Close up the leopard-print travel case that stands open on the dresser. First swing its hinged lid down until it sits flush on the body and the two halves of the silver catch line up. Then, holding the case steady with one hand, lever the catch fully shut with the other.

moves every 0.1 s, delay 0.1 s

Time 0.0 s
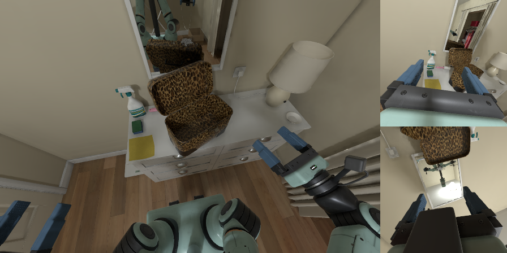C557 R557582297454507588411496454094e521566206 L416582254505507600600494495094e486574183

hold
R497500508502499497500
R493501520504497494495
R487502536507494489500
R483503549510492485496
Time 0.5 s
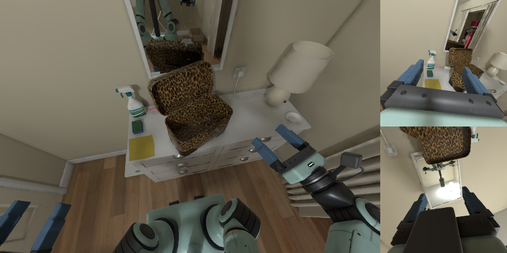C557 R555582300453507588412500453089e522566206 L416582254505507600600494495094e487574183

R480504557511490482500
R479504560512490481497e540481532
R478503561513490481500e540482538
R478503561513490481497e539484543
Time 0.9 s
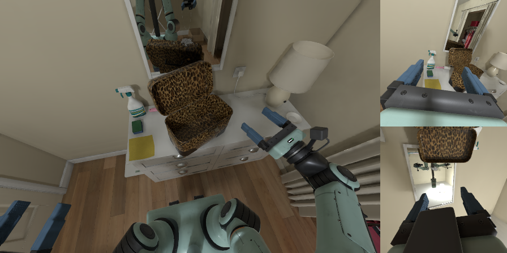C557 R550583317445506583419521445082e533561212 L416582254505507600600494495094e486574183

R478504561513490481500e539487546
R478504561513490481497e538490549
R479504561513490481500
R478504562513490481497
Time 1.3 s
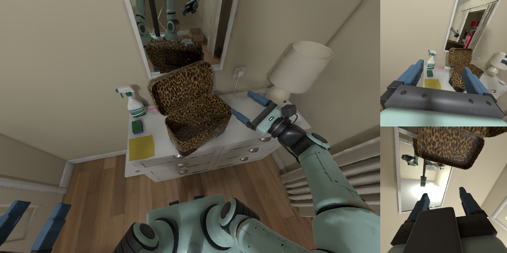C557 R543584336438508578432544441076e545556225 L416582254505507600600494495094e486574183

R479504562513490481500
R478505562513490481497
R479505561513490480500
R479505561513490480497
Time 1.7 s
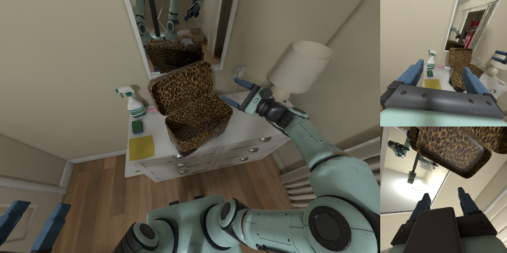C557 R536585355431511572450564442070e556556242 L416582254505507600600494495094e486574183

R479505561513490480500
R478506561513490481496
R478506560514490481500
R478506560514490481500
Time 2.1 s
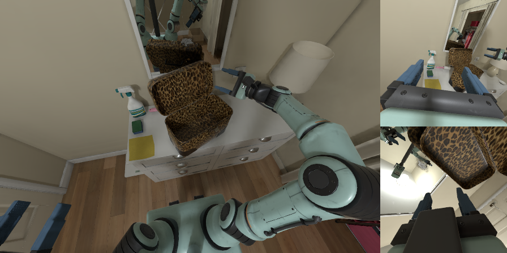C557 R529587373426517565471580447063e565560260 L416582254505507600600494495094e486574183

R477507559514490481500
R476508559513490481495
R473510557513490481500
R470512554513490480500
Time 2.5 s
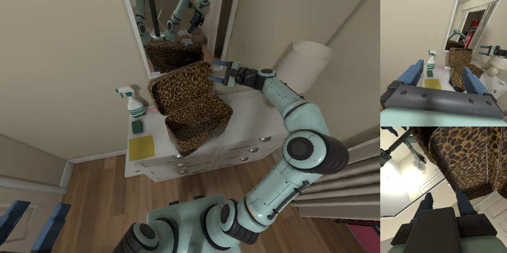C557 R522589391423523559494590457058e569568279 L416582254505507600600494495094e486574183

R468514546512492482500
R469514535510493484500
R475511523507495489500
R485507512504497493497
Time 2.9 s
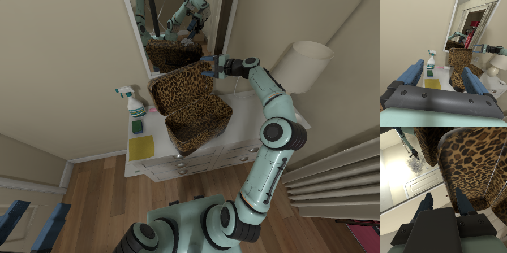C558 R513593405422531555515594469058e565579296 L416582254505507600600494495094e487574182

R493503506502499497497
R499501502501500499497
R500500501500500500497
R500500500500500500497
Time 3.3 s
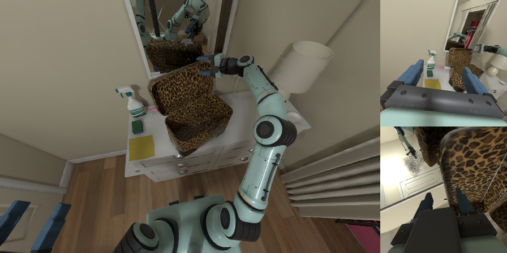C557 R510594407422532554519594471058e562582301 L416582254505507600600494495094e486574183

hold
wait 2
R489505508
R478510516500501500496
R465515525
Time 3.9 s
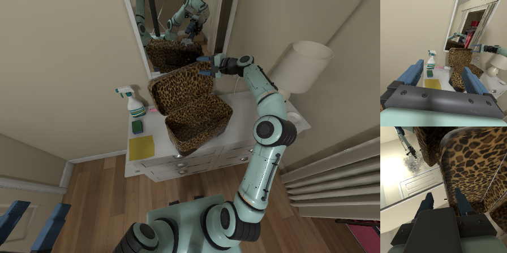C557 R510594407422532554519594471055e562582301 L416582254505507600600494495094e486574183

R460517528
R464515524
R473511518500500500460 L501500501
R485506510501500500460 L509501509498502502500
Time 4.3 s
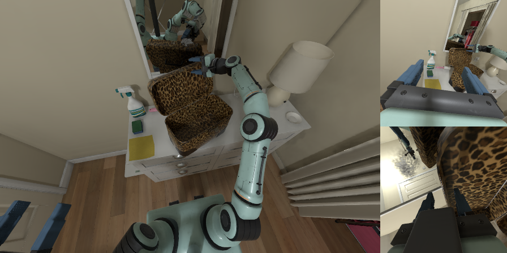C558 R499599415423533555519594471051e554589309 L416582254505507600600494495094e487574182

R494502504501500501479 L519502520495503504495
R501495497504500502500 L531503534492506507500
R506490491507500505500 L539504543490507509494
R512485482512500509500 L545505549489508510500
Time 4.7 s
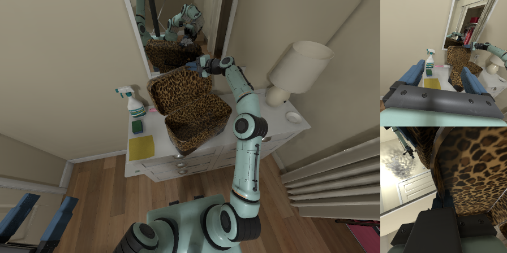C558 R495601417423532555519594472008e551592311 L420582259508511599600497493089e489574184

R517482475515500511500 L548505551488509510497
R520481469518500513500 L549505552488509510500
R522483465518499513500 L549505552488509510497
R522484464519499513500e553501473 L549505552488509511500
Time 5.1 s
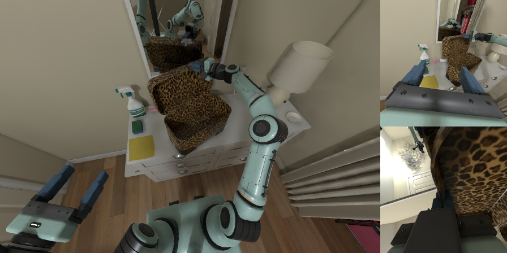C558 R499597411421515559509599487008e564587304 L434583275515524596598506484083e494574189

R522486463519499513500e551508476 L549505552488509511497
R522489463519499513500 L549505552488510511500
R522491462519499513500 L549505552488510510496e508493527
R522494462520499513500 L548505552488510510500e500490524
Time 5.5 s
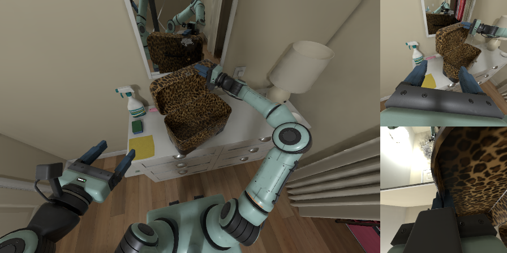C558 R506593401420492560495600507008e580588296 L449585291520539590595514473077e498573195

R522496462520499513500 L548505552488509510497e488486517
R523500463521499513500 L548505552488509510500e474480511
R523502463521499513500 L548504552489509511497e465476513
R523506463521499513500 L548504552489510511500e461473521
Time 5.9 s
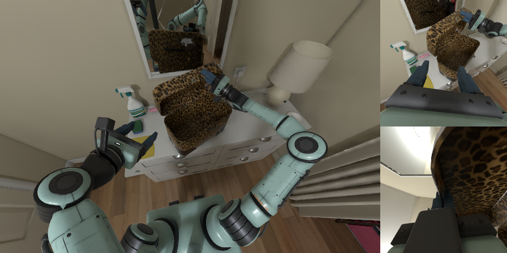C558 R513593390423470556482595527008e591594291 L463587307523553582590520462070e496569202

R522509465520499513500 L545504549490509510500e462474529
R517507474515499509500 L534502536493507507500e465479524
R509504484 L520500521496504504500e469485512
R504502491505499502540 L510498511498502502497e473490505
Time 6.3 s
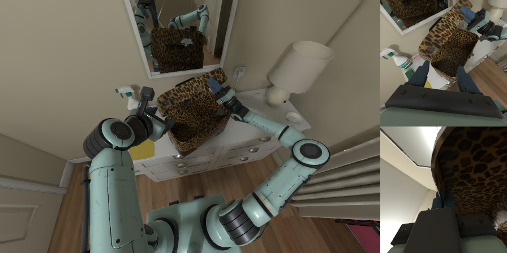C558 R520596379428449548470585544008e599604289 L477589322524565572584524451067e485561209

R505504488506499503540 L516500517497504504500
R509512484506500503540 L527503531493506507497e491492540
R514519481501500501540 L538507545490508509500e493493560
R515522481496500497531 L543507552488509511496e494496571
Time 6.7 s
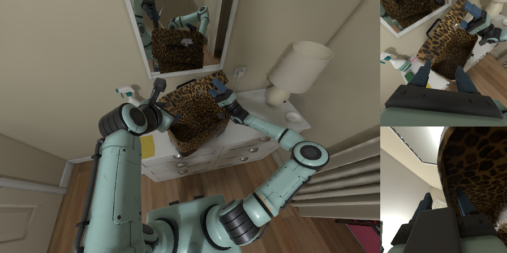C557 R522596376430444544467581549063e602607290 L483589328524569569581525447061e479558215

R513523481489500492500 L543508552487510511500e500504578
R510523482484500489500 L541508552487510511497e512514584
R509525485481500487500 L538512552487510511500
R509528488479500486500 L535518553486510512497
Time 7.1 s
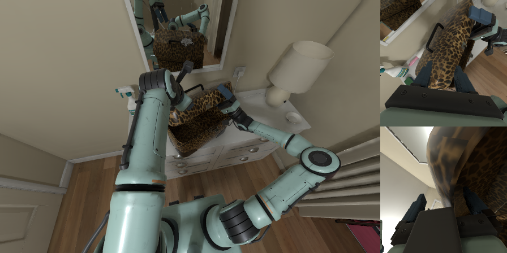C557 R527603370427452549472586543094e604603282 L496591343521580556572527435054e479558237

R507532491479500486500 L524528548486511512500
R504535494479499486500 L513537540486510511500
R501535497480499487500 L501539530488509509500
R499532500482500488500 L496536521490507507500
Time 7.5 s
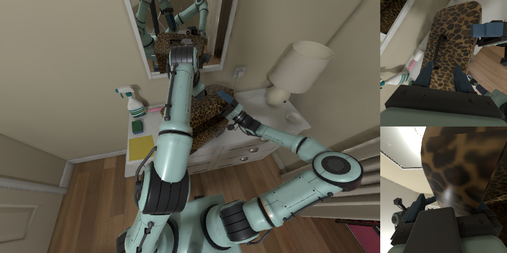C558 R529612366422474557485596522094e601591273 L504598358515590542561525425051e485570264

R499523501487500491500 L495525513494505505500
R500513500 L497514506
hold
hold
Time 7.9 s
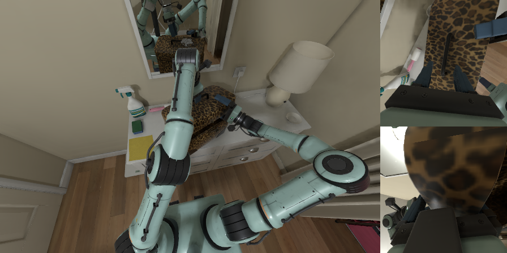C558 R529621366420492559495600507094e598585272 L503607364511594533554522419051e485578275

hold
L502512504500499499488
L504523506500498499479
L506530508
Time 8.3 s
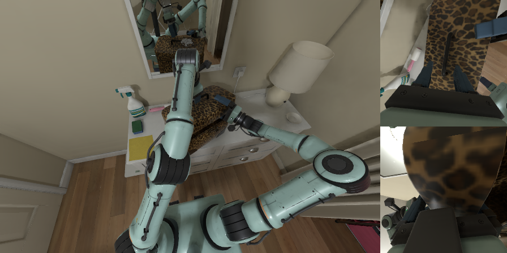C557 R529621366420493559496600506094e597585272 L503608364511594533554522419046e485578275

L505527507
L503518505
hold
R500500500
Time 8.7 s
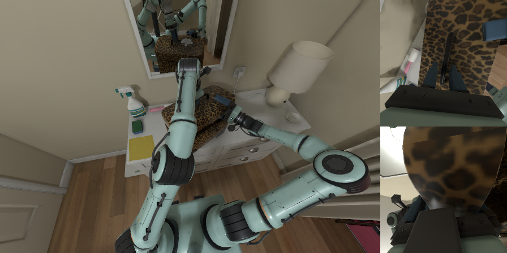C558 R529621366420493559496600506094e597585272 L505616366511594533556521420030e488580275

L500500500500500500470
L500500500
hold
hold
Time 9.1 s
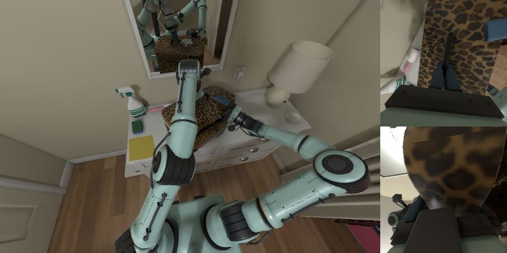C557 R529621366420493559496600506094e597585272 L505617366511594533556521420012e488580275

R501500499
R506501493499495499500
R512502486498490497500
R520503478498484496500
R525504472497480495500
R529505467497478494500
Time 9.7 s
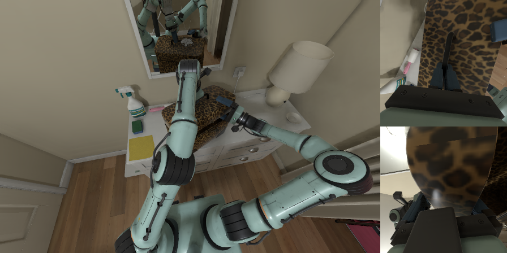C557 R531621363415495553497600505094e597584271 L505617366511594533555521419012e488580275

R530506466496476494500
R531511466496476494500 L500502499
R530518468496476494500 L502503497501499501500
R528534475497479495500 L504506494503499502500
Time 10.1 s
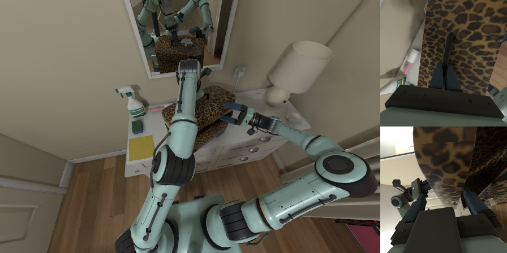C557 R540623354405502532502600502094e597584271 L505617366511594533555522419012e488580275

R524550483498483496472 L505508492504499503500
R519563492498488497500 L506509492505499503500
R513569497499491498460 L505508492504500503500
R505569499499494498460 L504507494503500502500
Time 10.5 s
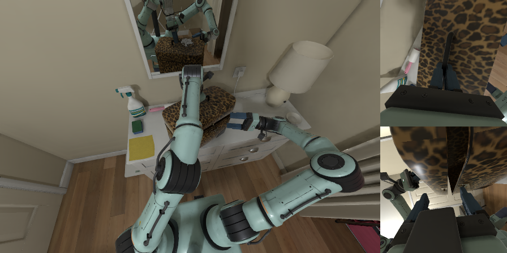C557 R548635347401507513507600500066e603594275 L506619364508593537555526421012e492577270

R497566497499495498460 L503505495502500502500
R487551493500497499474 L502504497
R480534490500498499500e505519504 L501503498501500501500
R482517491 L501502498e499498497
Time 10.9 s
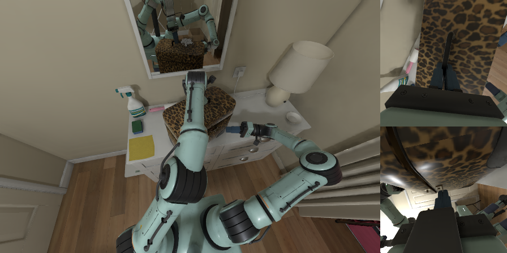C557 R549656346401508506508600499000e607608281 L508621363506592540554530422012e494576265

R489508495 L501502499
hold
L500502500
L500503500
